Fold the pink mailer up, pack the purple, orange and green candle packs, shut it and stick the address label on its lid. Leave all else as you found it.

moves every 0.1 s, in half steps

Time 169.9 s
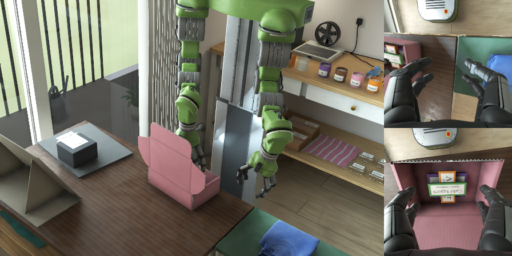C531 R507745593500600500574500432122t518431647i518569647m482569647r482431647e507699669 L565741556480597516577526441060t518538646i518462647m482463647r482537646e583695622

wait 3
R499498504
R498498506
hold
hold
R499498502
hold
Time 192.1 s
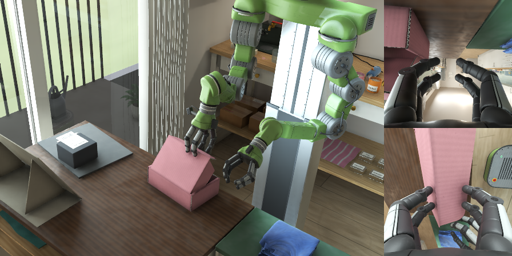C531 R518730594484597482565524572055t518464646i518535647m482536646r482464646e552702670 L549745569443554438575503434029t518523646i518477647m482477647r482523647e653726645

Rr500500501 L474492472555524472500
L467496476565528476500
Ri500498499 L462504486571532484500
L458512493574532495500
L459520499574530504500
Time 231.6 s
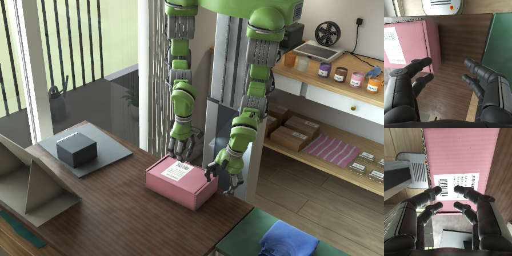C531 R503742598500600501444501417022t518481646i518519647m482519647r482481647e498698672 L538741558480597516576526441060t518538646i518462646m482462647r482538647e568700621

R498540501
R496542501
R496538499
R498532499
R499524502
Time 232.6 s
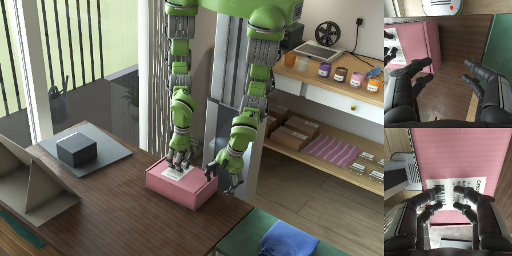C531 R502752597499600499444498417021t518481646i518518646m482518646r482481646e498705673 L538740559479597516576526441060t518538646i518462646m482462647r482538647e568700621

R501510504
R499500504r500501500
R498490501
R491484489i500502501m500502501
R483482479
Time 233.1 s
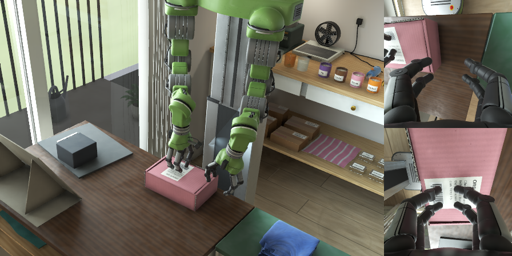C531 R501750595500600500444500417022t518481646i518519647m482520647r482481646e498703672 L538741558480597516576526441060t518538646i518462646m482462647r482538647e568700621

R478490473i500500499m500499500
R476502473i500499500m500499500
R485510479
R492516492
R496518499e499516498
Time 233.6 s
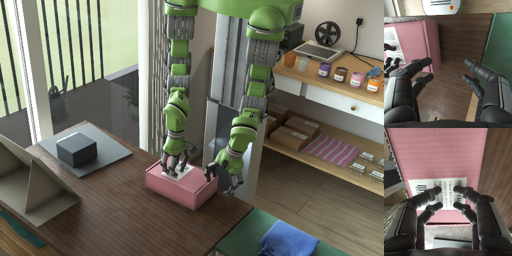C531 R497751590500600500444500417020t518481646i518517646m482517646r482481646e497702666 L538741558480597516576526441060t518538646i518462646m482462647r482538647e568700621

R499518504i500501500e498518499
R500520506i500503501m500503501
R500522506r500499500
Ri500504502r500499501
Rm500504502
hold
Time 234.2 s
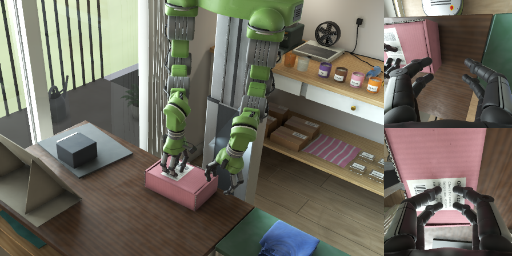C531 R497752589499600499444499417020t518481646i518517646m482517645r482482646e496704666 L538740559479597516576526441060t518538646i518462646m482462647r482538647e568700621

Ri500505502
Rm500505502
Rt501499501i500506503m500505503
Rm500506503r500498502
Ri500507503
Rm500507503
R500516506i500508503
R501510504
R499498504m500507503
R501484504t499498500i500510502m500510503r500495501
R502466509t499493500i500515501m500515501r500491500
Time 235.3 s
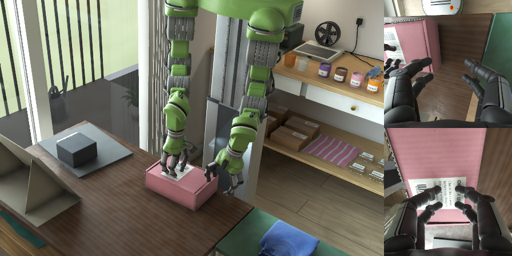C531 R497750590500600500444500417027t519480647i518523648m482523649r482480648e497702666 L538741558480597516576526441060t518538646i518462646m482462647r482538647e568700621

R505448512498500501500t499488500i500512499m500512499r500488499
R509432519495500503500t500484500i500512499m500512498r500485499
R514422525495500505500i500507498m500507498r500488499
R517420528495500505500i500504499
R516424525495500505500
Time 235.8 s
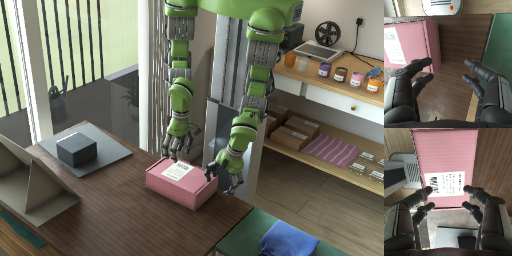C531 R500733594497600495444494418059t518463647i518537647m482537647r482463647e498695670 L538740559479597516576526441060t518538646i518462646m482462647r482538647e568700621

R511440520495500503500
R507460512
R504480507499500502500
hold
hold
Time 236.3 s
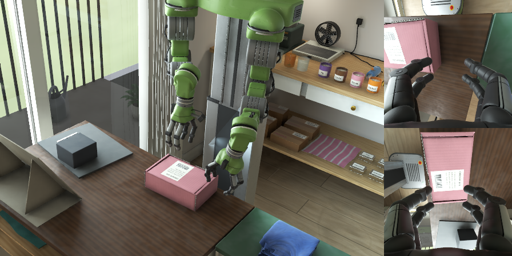C531 R502724596495600493444491418059t518463647i518538647m482538647r482462647e499690673 L538741558480597516576526441060t518538646i518462646m482462647r482538647e568700621

hold
hold
hold
hold
hold
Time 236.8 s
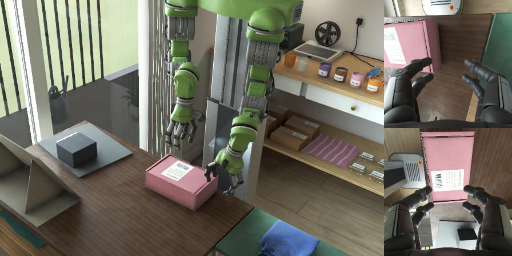C531 R502724596495600493444491418059t518463647i518538647m482538647r482462647e499690672 L538741559479597516576526441060t518538646i518462646m482462647r482538647e568700621

hold
hold
hold
hold
hold
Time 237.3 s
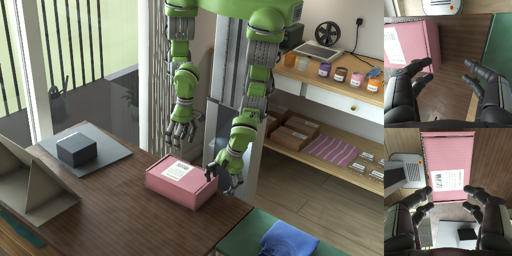C531 R502724596495600493444491418059t518463647i518538647m482538647r482462647e499690672 L538741559480597516576526441060t518538646i518462646m482462647r482538647e568700621

done
